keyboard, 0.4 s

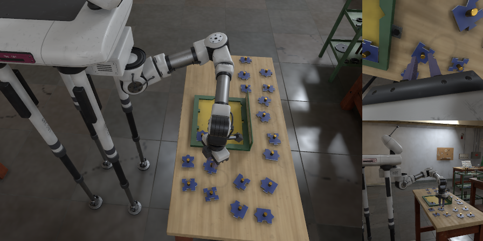R 119 871 492, 0 100 0, 47 0 -89, 26. Base. Camera 916, 0 78 62, 100 0 0

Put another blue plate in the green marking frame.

> f18
